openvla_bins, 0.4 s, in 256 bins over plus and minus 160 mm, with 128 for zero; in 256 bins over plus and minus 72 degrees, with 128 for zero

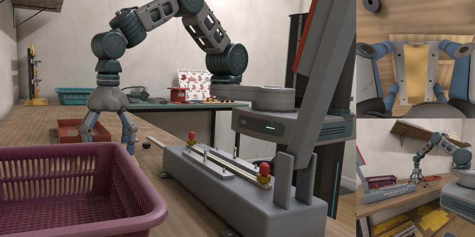R -189 71 797, -4 99 15, -47 12 -87, 124, tips 0 -70 157, 73 0 158, 0 74 158, -70 0 158. Camera 230, 3 -99 -15

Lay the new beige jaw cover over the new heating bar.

133 78 118 129 101 123 174 128 128 128 128 128 128 128 128 128 128 128 128
